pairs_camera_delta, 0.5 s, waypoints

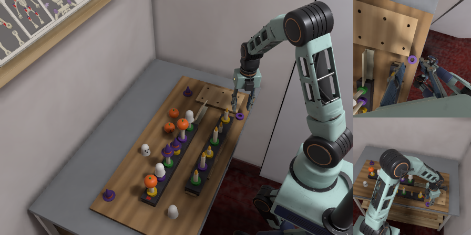R 277 -50 1338, 2 69 73, 100 -7 5, 50. Base. Camera 1035, -1 -68 -73

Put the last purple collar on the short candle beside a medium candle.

position x=+0 y=+11 z=+12 rotation rx=+0.4 ry=+0.0 rz=+0.1 | base forward=+0 left=+0 turn_left=+0.0
